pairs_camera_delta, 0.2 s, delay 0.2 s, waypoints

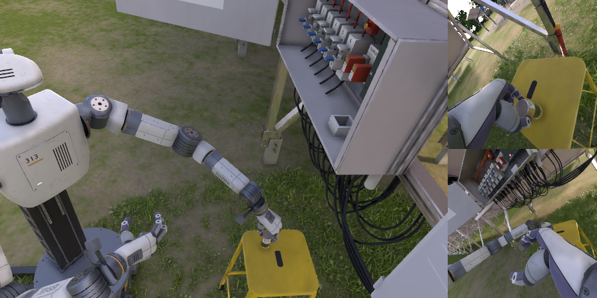R -223 196 852, -18 -46 87, 98 -5 17, 63, tips 15 8 125, 24 86 126, 6 85 125, -10 40 66, -21 39 60. L 173 351 1237, -3 68 73, -83 -42 36, 21, tips 15 -22 124, 15 -71 125, 6 -45 63, -10 -43 56, -22 -42 51. Base. Camera 1796, 8 -74 -67

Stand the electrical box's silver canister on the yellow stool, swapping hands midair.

R: position x=+0 y=-1 z=+0 grip=+1 thumb thumb_x=+0 thumb_y=+0 thumb_z=+0 index index_x=+0 index_y=+1 index_z=+0 middle middle_x=+0 middle_y=+1 middle_z=+0 ring ring_x=+0 ring_y=+0 ring_z=+0 little little_x=+0 little_y=+0 little_z=-1 | L: position x=-1 y=+7 z=+6 rotation rx=-0.1 ry=+0.0 rz=+0.0 grip=-15 thumb thumb_x=+1 thumb_y=-14 thumb_z=-3 index index_x=+1 index_y=+14 index_z=-3 middle middle_x=+0 middle_y=+0 middle_z=+0 ring ring_x=+0 ring_y=+0 ring_z=+0 little little_x=+1 little_y=+0 little_z=+0 | base forward=+0 left=+0 turn_left=+0.0
